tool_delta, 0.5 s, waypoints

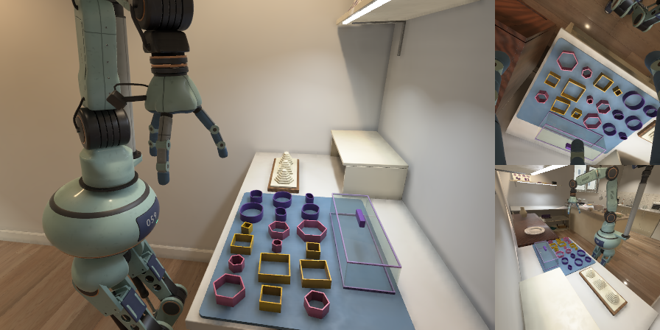R -128 184 485, 0 100 0, 12 0 99, 142, tips 0 -82 147, 71 41 147, -71 41 147. Base. Camera 525, -1 38 92, 100 2 0

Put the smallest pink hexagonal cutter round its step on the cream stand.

R500499500500500500500 B556533473
